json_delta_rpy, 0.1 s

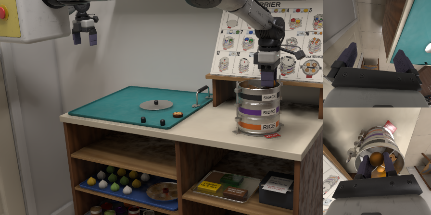R 463 -646 170, 0 0 -100, -98 -19 0, 33. L 559 300 238, 0 0 -100, 0 -100 0, 94. Base. Camera -860 -1215 532, 76 58 -29, 60 -80 -5

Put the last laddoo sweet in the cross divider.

{"right": {"position": {"x": 0.1, "y": 0.4, "z": -3.8}, "grip": 0.32}}
